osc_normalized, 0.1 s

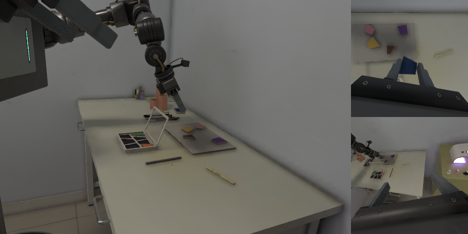R 502 -362 417, 57 60 -56, 73 -69 -1, 110. L 620 199 177, 47 13 -87, 21 -98 -3, 42. Camera 652 -715 420, -5 95 -30, 100 7 6

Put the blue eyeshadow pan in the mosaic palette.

[0.000, 0.000, 0.000, 0.000, 0.000, 0.000, -1.00, -0.120, 0.008, 0.007, 0.006, 0.011, -0.238, 0.34]
